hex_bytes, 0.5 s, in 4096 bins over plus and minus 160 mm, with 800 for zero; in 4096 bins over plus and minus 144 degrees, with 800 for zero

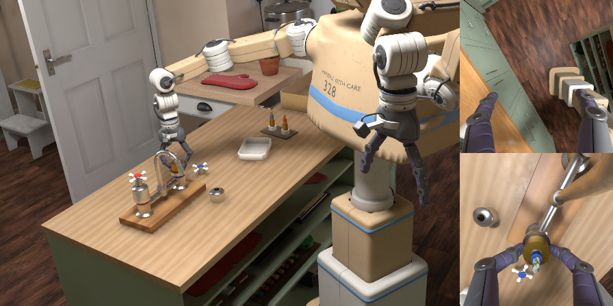R -275 895 1714, 0 100 0, -98 0 17, 35, tips 0 -26 145, 0 26 146. L 239 532 875, -2 100 -1, -49 0 87, 126, tips 0 75 146, 0 -74 147. Base. Camera 1015, -5 45 89, 99 10 0

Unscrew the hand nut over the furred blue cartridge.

7FA7FB7F87FF7FF590D6D8008008008008008007FA7F9800800800800000800800800800800800800800800
